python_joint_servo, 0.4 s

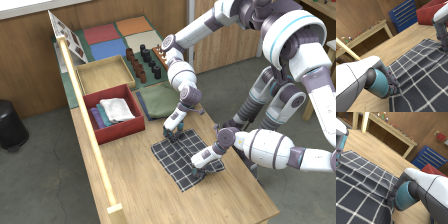R joints 63 32 -82 120 10 -81 76, 535 53 24, 2 4 -100, 98 18 3, 0, tips 20 45 154, 27 60 154, 6 60 154. L joints 30 68 -47 130 12 -61 74, 497 288 23, 3 -4 -100, -100 -8 -2, 0, tips 22 -46 154, 36 -59 154, 6 -57 153. Torso joints 494. Base. Camera 868 1005 1221, -22 -67 -71, -94 35 -4
right.servo_j([1.102, 0.556, -1.424, 2.089, 0.168, -1.407, 1.320])
right.gripper.move(0.000)
right.move_thumb(0.020, 0.045, 0.154)
right.move_index(0.027, 0.060, 0.154)
right.move_middle(0.006, 0.060, 0.154)
left.servo_j([0.517, 1.186, -0.822, 2.266, 0.206, -1.058, 1.292])
left.gripper.move(0.000)
left.move_thumb(0.022, -0.046, 0.154)
left.move_index(0.036, -0.059, 0.154)
left.move_middle(0.006, -0.057, 0.153)
torso.move(0.494)
base.move(0.000, 0.000, 0.000)

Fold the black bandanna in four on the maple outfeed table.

right.servo_j([1.129, 0.565, -1.417, 2.167, 0.129, -1.467, 1.327])
right.move_thumb(0.024, 0.074, 0.142)
right.move_index(0.029, 0.043, 0.147)
right.move_middle(0.007, 0.053, 0.150)
left.servo_j([0.513, 1.231, -0.789, 2.347, 0.178, -1.097, 1.328])
left.move_thumb(0.025, -0.075, 0.143)
left.move_index(0.028, -0.045, 0.147)
left.move_middle(0.006, -0.052, 0.149)
torso.move(0.495)
